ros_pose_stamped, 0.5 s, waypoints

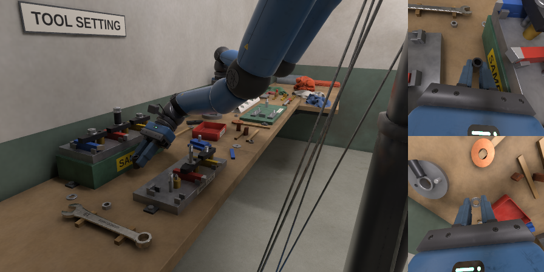R 524 -431 100, 0 0 -100, -87 50 0, 24. L 528 162 45, 20 75 -63, 97 -25 1, 20. Base. Camera 46 718 375, 41 -85 -33, -90 -44 3
right_pose: {position: {x: 0.5237, y: -0.4315, z: 0.0998}, orientation: {x: -0.500, y: 0.866, z: 0.002, w: 0.000}}
right_gripper: {position: 0.0242}
left_pose: {position: {x: 0.5276, y: 0.1617, z: 0.0450}, orientation: {x: -0.712, y: -0.553, z: -0.343, w: 0.263}}
left_gripper: {position: 0.0198}
base: {forward: 0.0000, left: 0.0000, turn_left: 0.000}

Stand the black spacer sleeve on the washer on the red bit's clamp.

right_pose: {position: {x: 0.5240, y: -0.4313, z: 0.0995}, orientation: {x: -0.503, y: 0.864, z: 0.001, w: -0.001}}
right_gripper: {position: 0.0182}
left_pose: {position: {x: 0.5290, y: 0.1605, z: 0.0326}, orientation: {x: -0.704, y: -0.540, z: -0.366, w: 0.281}}
left_gripper: {position: 0.0117}
base: {forward: 0.0000, left: -0.0001, turn_left: 0.000}
